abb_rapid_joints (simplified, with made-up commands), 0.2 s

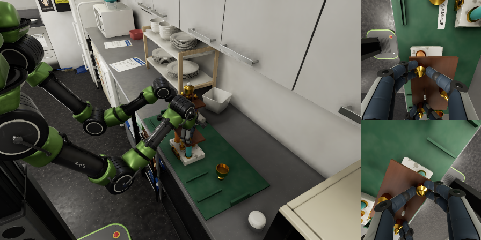R joints -14 23 98 13 -83 162, 619 -61 1157, 0 -1 -100, -82 -57 0, 15, tips 0 -17 145, 12 15 146, -12 15 146. L joints -18 22 99 -7 -82 -170, 620 63 1157, 0 0 -100, 99 -11 0, 15, tips 0 17 144, 12 -14 146, -12 -15 147. Torso joints 827. Base. Camera 241 -701 1856, 36 70 -62, 89 -46 -1
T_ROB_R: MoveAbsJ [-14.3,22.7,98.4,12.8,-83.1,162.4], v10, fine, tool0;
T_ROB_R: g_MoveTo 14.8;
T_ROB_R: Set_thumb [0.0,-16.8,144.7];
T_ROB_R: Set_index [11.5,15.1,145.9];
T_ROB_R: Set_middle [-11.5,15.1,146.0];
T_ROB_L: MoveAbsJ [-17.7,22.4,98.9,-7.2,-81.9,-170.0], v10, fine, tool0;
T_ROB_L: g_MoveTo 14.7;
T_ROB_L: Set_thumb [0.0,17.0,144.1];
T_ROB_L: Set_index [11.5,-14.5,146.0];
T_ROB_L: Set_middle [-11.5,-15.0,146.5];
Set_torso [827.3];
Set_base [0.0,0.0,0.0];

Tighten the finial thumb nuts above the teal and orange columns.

T_ROB_R: MoveAbsJ [-14.0,22.9,98.1,14.0,-83.5,160.7], v30, fine, tool0;
T_ROB_R: g_MoveTo 1.1;
T_ROB_R: Set_thumb [0.0,-15.9,144.2];
T_ROB_R: Set_index [11.5,14.6,145.4];
T_ROB_R: Set_middle [-11.5,14.6,145.5];
T_ROB_L: MoveAbsJ [-18.0,22.4,98.8,-8.3,-82.2,-168.6], v30, fine, tool0;
T_ROB_L: g_MoveTo 0.6;
T_ROB_L: Set_thumb [0.0,16.6,143.6];
T_ROB_L: Set_index [11.5,-14.0,145.5];
T_ROB_L: Set_middle [-11.5,-14.5,146.0];
Set_base [-0.1,0.1,0.0];
